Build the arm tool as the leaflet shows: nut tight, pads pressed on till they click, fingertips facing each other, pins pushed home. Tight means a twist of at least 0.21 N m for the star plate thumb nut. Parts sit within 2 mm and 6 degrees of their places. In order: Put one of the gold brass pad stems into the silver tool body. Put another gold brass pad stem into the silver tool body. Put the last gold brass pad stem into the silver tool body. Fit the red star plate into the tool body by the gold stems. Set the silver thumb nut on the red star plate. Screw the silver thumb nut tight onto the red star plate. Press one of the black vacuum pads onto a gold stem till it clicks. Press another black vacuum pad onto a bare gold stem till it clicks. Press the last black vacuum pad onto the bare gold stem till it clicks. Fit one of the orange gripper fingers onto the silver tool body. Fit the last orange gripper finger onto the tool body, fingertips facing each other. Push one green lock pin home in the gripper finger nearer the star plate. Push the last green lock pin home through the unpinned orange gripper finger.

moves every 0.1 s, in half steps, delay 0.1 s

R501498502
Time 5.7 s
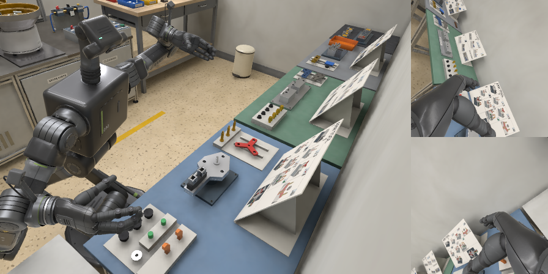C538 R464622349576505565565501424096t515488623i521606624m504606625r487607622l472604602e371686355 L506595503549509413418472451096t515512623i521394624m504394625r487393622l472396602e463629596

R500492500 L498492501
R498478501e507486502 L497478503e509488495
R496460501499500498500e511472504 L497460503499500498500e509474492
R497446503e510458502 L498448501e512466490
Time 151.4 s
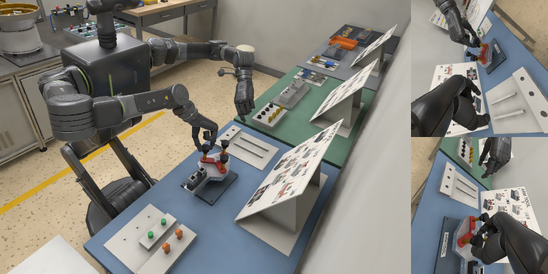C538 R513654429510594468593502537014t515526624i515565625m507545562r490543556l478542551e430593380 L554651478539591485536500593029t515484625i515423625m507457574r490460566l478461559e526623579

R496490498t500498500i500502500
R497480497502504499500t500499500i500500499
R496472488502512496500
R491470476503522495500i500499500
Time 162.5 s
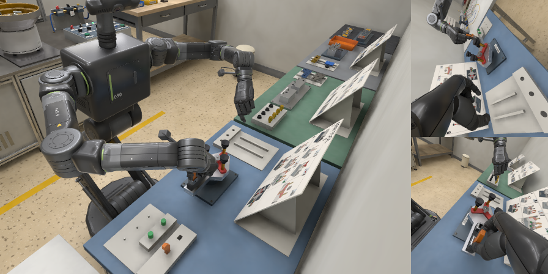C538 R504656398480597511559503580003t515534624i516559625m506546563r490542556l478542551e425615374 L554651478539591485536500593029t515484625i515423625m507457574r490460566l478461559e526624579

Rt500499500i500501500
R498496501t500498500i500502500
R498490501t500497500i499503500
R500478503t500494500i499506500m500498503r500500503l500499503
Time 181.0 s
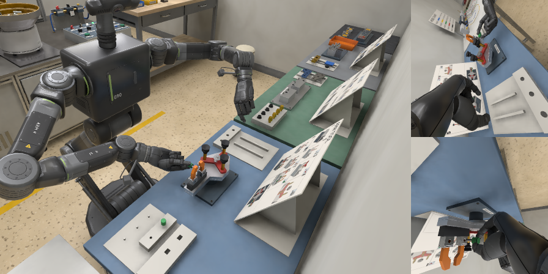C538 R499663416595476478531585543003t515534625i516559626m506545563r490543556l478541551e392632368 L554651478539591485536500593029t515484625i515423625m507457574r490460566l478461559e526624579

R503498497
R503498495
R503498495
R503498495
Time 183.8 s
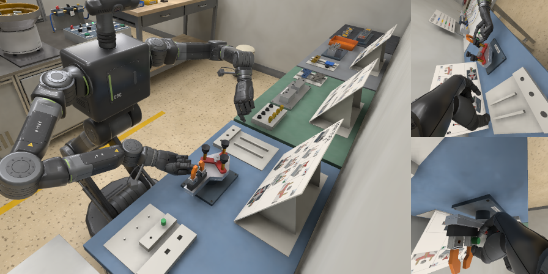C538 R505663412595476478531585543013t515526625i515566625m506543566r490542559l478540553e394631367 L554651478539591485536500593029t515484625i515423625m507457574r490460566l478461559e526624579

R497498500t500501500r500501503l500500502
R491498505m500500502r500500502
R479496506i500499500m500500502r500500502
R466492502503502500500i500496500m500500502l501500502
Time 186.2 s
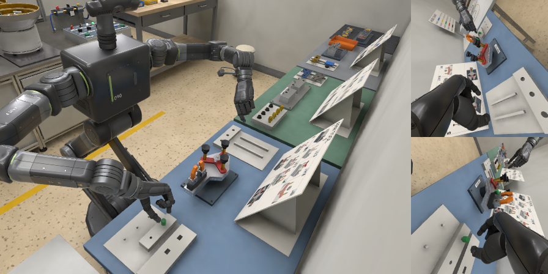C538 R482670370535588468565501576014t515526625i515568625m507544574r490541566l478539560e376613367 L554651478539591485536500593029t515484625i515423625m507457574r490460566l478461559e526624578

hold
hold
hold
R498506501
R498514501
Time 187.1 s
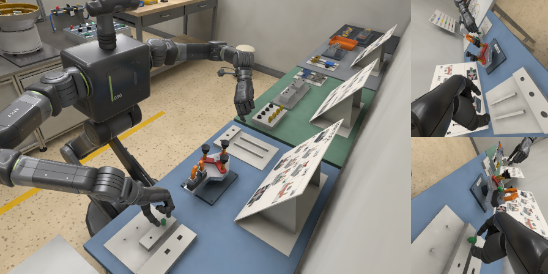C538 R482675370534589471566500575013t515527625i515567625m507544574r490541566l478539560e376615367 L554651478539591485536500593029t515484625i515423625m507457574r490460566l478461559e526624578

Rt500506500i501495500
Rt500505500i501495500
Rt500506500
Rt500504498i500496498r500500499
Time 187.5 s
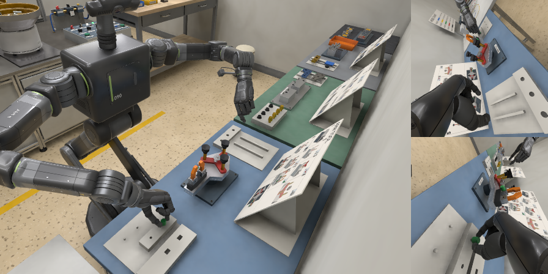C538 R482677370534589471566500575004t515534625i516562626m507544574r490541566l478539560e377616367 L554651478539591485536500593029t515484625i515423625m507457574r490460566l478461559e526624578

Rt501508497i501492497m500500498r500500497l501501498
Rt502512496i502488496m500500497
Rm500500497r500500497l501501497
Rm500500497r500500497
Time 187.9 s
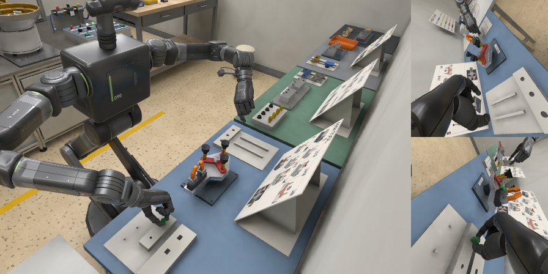C538 R482677370534589471566500575003t515535624i516561625m507544572r490541564l479540558e377616367 L554651478539591485536500593029t515484625i515423625m507457574r490460566l478461559e526624578

Rt502513496i502487496m500500497r500500497l500500498
R500492500t502517494i502483494m500500497r500500497l500500498
R500482500t502518493m500500497r500500497l500500498
R498470501t502519493i503482494m500500497l500501498
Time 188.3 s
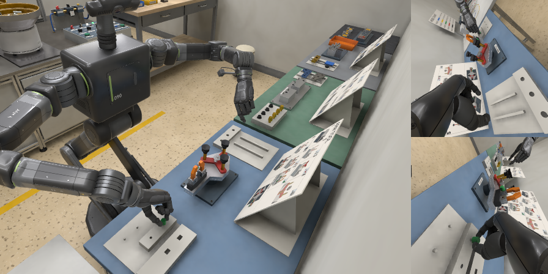C538 R482676370534589471566500575002t515535624i515560625m507544568r490541560l479540555e377616367 L554651478539591485536500593029t515484625i515423625m507457574r490460566l478461559e526624578

R498462504497498500500i503482493m500500497r500501497l500501498
R498456507490496498500m500500497l500501498
R499454511485492494500m500500497r500501498l500501498e494480502
R501460520473484489500
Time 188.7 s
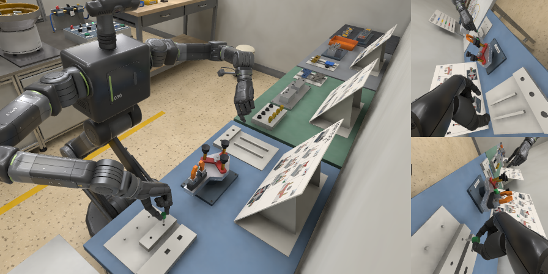C538 R482669371536588467564502577002t515535624i516560625m507544564r490541557l478541552e375614367 L554651478539591485536500593029t515484625i515423625m507457574r490460566l478461559e526624578

R501464527462478485500
R499474534456476484500m500501499r500501499
R499480537457476481500
R497490544457474481500
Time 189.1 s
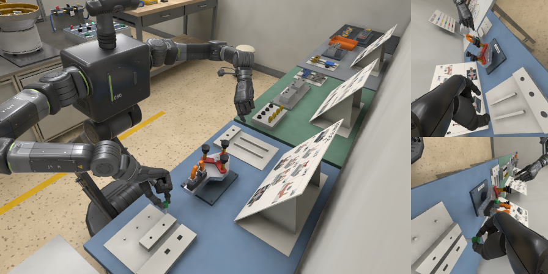C538 R483662376551572452553518583002t515535624i516560625m507545562r490542556l478542551e372611367 L554651478539591485536500593029t515484625i515423625m507457574r490460566l478461559e526624578

R496498549455474482500
R496502549455474482500
R498504548454474481500
R496504547454474481500
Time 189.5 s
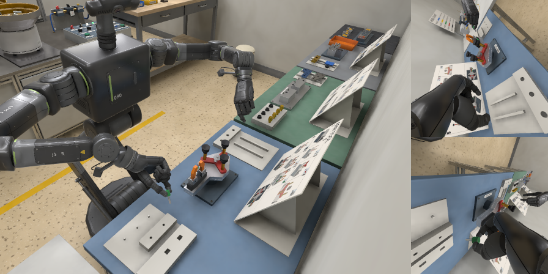C538 R483660385569547444541539583002t515535624i516560625m507545562r490542556l478542551e370613368 L554651478539591485536500593029t515484625i515423625m507457574r490460566l478461559e526624578

R496504547454474481500
R498502545454474481500
R500502544454474481500
R501502543454474481500
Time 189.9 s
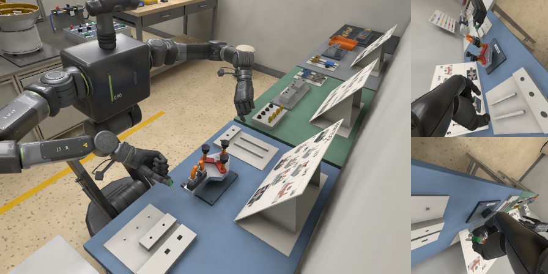C538 R483660395583518448533560573002t515535624i516560625m507545562r490542556l478542551e370618368 L554651478539591485536500593029t515484625i515423625m507457574r490460566l478461559e526624578

R504506540454474481500
R513510536454472481500
R521512529457474481500
R525512518462478485500
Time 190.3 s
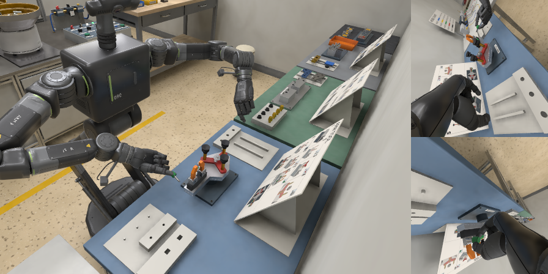C538 R486661404593490464530577556002t515535624i516560625m507545562r490542556l478542551e373624368 L554651478539591485536500593029t515484625i515423625m507457574r490460566l478461559e526624578

R526512510469482487500
R521508504478488492500e520508499
R513502500489494496500e516500500
R506498501
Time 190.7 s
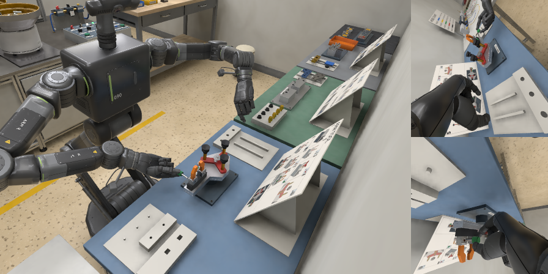C538 R491663406595477477531585543002t515535624i516560625m507545562r490542556l478542551e377628368 L554651478539591485536500593029t515484625i515423625m507457574r490460566l478461559e526624579

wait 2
R499498498
hold
R500498497
R502496499
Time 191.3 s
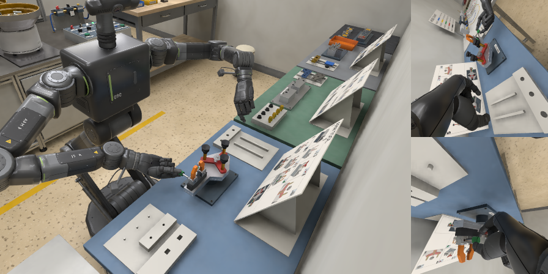C538 R491663406595477478531585543002t515535624i516560625m507545562r490542556l478542551e378628367 L554651478539591485536500593029t515484625i515423625m507457574r490460566l478461559e526624579

R503496497
R503498497
R503498497
R503498497
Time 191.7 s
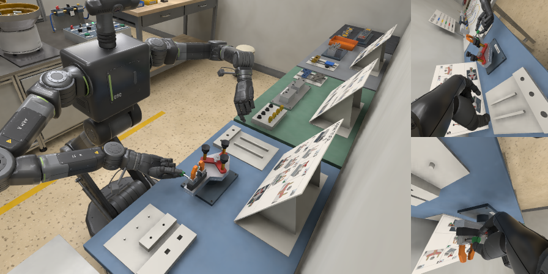C538 R492663406595477478531585543002t515535624i516560625m507545562r490542556l478542551e379628367 L554651478539591485536500593029t515484625i515423625m507457574r490460566l478461559e526624579

R505498496
R506498495
R505498496
hold
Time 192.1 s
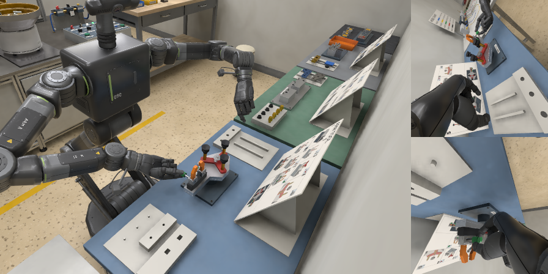C538 R493663405595477478531585543002t515535624i516560625m507545562r490542556l478542551e379627367 L554651478539591485536500593029t515484625i515423625m507457574r490460566l478461559e526624579

hold
hold
R502498496
R508498494
R514498489
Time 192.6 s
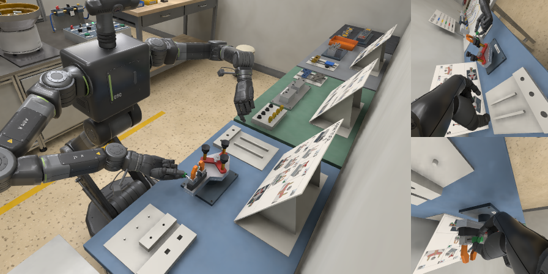C538 R494663404595477478531585543002t515535624i516560625m507545562r490542556l478542551e380627367 L554651478539591485536500593029t515484625i515423625m507457574r490460566l478461559e526624579

R517498486
R517498486
R511498491
R505498496
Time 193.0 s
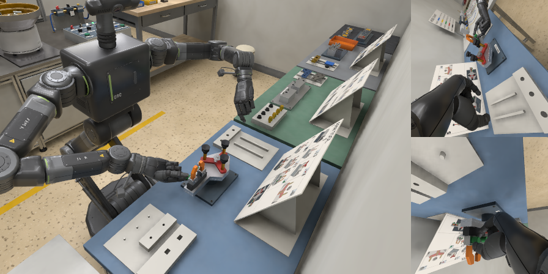C538 R498663402595477478531585543002t515535624i516560625m507545562r490542556l478542551e382627367 L554651478539591485536500593029t515484625i515423625m507457574r490460566l478461559e526624579

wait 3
Rt502510497i502491497
Rt500501500i500500501
Rt500499500i500501500
Rt500499500i500501500
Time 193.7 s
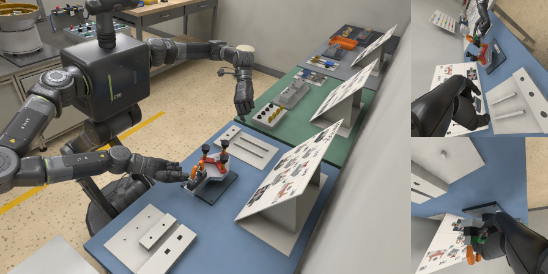C538 R498663402595477478531585543003t515535625i516561626m507545562r490542556l478542551e382627367 L554651478539591485536500593029t515484625i515423625m507457574r490460566l478461559e526624579

Rt500498499i500502499
Rt500498500i499503500
R500498497t500492500i499507500m500499504r500500503l501498502
Rt500494500i499508500r500499504l501498503
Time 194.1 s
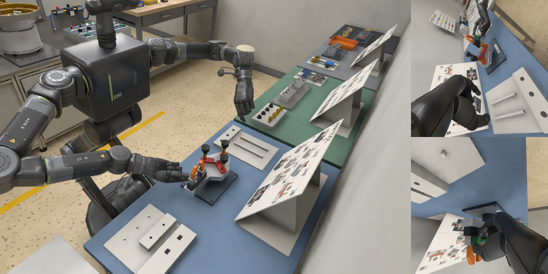C538 R498663402595477478531585543007t515532624i515563625m507545562r490542556l478542551e382627367 L554651478539591485536500593029t515484625i515423625m507457574r490460566l478461559e526624579

Ri500508500m499499508r500497504l500498505
Ri500506500m499500504r500499505l500499504
R497498503
R489498506i500502501m500500502r500500504l501500502
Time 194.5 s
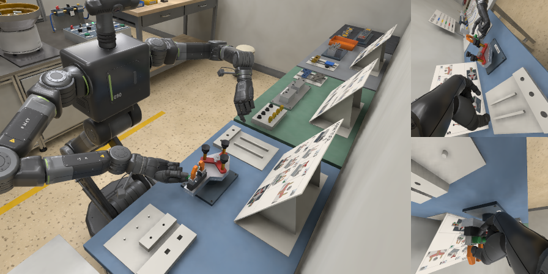C538 R498662402595477478531585543016t514526624i515570625m506544569r490540561l478539556e382627367 L554651478539591485536500593029t515484625i515423625m507457574r490460566l478461559e526624579

R475494507501502502500t500492500i500507500m500500502
R457486504505502503500i500503500m500500502l500500502
R446470497516508507500i500501500m500500502r500500501
R441454491531516513500t501498500m500500503
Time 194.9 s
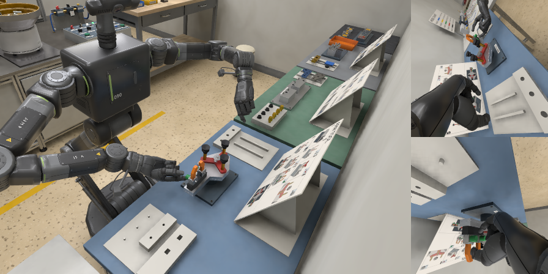C538 R493661402595478477530585544024t514521624i515577625m506544571r490540565l479539558e378626367 L554651478539591485536500593029t515484625i515423625m507457574r490460566l478461559e526624579

R446444490545520518500
R450440492552524520500
R459446494548522521500
R472458497537516517500
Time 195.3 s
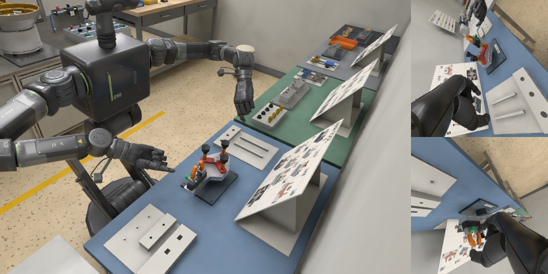C538 R482652400592498460528572563026t515519624i515576625m506544574r490540566l478539559e365616369 L554651478539591485536500593029t515484625i515423625m507457574r490460566l478461559e526624579

R483474498523510510500
hold
hold
hold
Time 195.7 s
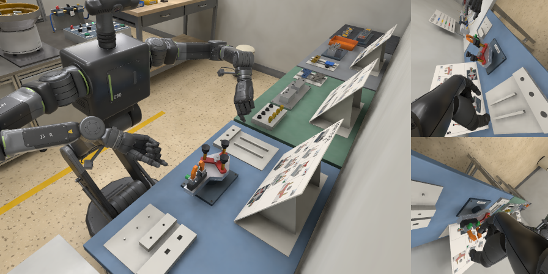C538 R477647399588514454528562573026t515519624i515576625m506544574r490540566l478539559e361612371 L554651478539591485536500593029t515484625i515423625m507457574r490460566l478461559e526624579

R500498500
hold
hold
hold
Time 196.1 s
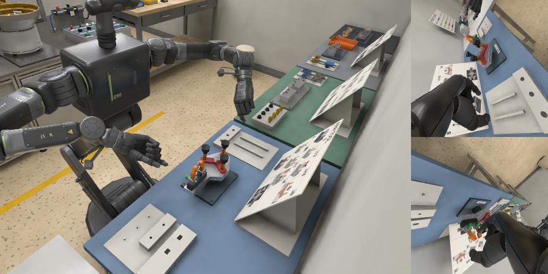C538 R477647399588514454528562573026t515519624i515576625m506544574r490540566l478539559e361612371 L554651478539591485536500593029t515484625i515423625m507457574r490460566l478461559e526624579

hold
hold
hold
hold
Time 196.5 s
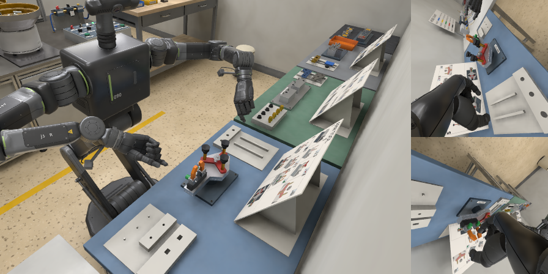C538 R477647399588513454528562573026t515519624i515576625m506544574r490540566l478539559e361612371 L554651478539591485536500593029t515484625i515423625m507457574r490460566l478461559e526624579

done
